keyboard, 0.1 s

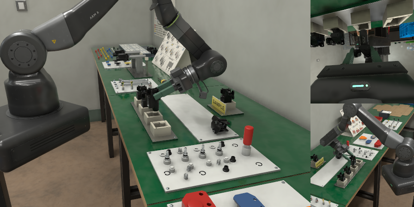R 3 299 889, -89 45 -10, 11 0 -99, 47. Base. Camera 406, 0 35 94, 100 0 0

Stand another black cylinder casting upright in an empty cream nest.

> f6 x11
